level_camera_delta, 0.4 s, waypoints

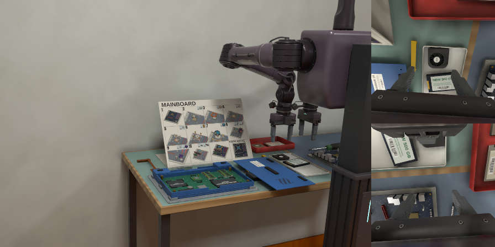R 591 467 1718, 0 100 0, -38 0 92, 76. L 454 472 1666, 0 100 0, 95 0 32, 76. Base. Camera 570, 1 24 97, 100 -2 0

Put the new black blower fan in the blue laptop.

R501500498500500499500 L510537505500495500500 B500500500
